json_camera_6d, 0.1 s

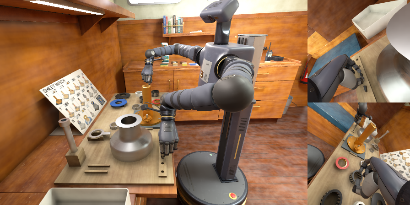R -27 -134 1157, 5 90 43, -21 43 -88, 11, tips 18 28 107, 18 65 108, 6 43 74, -10 40 66, -21 39 60. L 37 212 658, -4 92 38, 2 -38 92, 6, tips 15 -31 124, 16 -61 125, 6 -43 74, -10 -40 66, -21 -39 60. Base. Camera 510, -4 -90 -43
{"right": {"position": [-0.027, -0.134, 1.157], "rotation": [0.976, 0.052, -0.210, -0.212, 0.433, -0.876], "gripper": 0.011, "thumb": [0.018, 0.028, 0.107], "index": [0.018, 0.065, 0.108], "middle": [0.006, 0.043, 0.074], "ring": [-0.010, 0.040, 0.066], "little": [-0.021, 0.039, 0.060]}, "left": {"position": [0.037, 0.212, 0.658], "rotation": [-0.999, -0.045, 0.007, 0.023, -0.382, 0.924], "gripper": 0.006, "thumb": [0.015, -0.031, 0.124], "index": [0.016, -0.061, 0.125], "middle": [0.006, -0.043, 0.074], "ring": [-0.010, -0.040, 0.066], "little": [-0.021, -0.039, 0.060]}, "base": [0.000, 0.000, 0.000]}

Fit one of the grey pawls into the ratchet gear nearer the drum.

{"right": {"position": [-0.027, -0.134, 1.157], "rotation": [0.976, 0.052, -0.211, -0.212, 0.433, -0.876], "gripper": 0.011, "thumb": [0.018, 0.028, 0.108], "index": [0.018, 0.065, 0.108], "middle": [0.006, 0.043, 0.074], "ring": [-0.010, 0.040, 0.066], "little": [-0.021, 0.039, 0.059]}, "left": {"position": [0.037, 0.212, 0.658], "rotation": [-0.999, -0.045, 0.007, 0.024, -0.382, 0.924], "gripper": 0.002, "thumb": [0.015, -0.032, 0.124], "index": [0.017, -0.056, 0.125], "middle": [0.007, -0.044, 0.074], "ring": [-0.009, -0.040, 0.066], "little": [-0.021, -0.039, 0.059]}, "base": [0.000, 0.000, 0.000]}
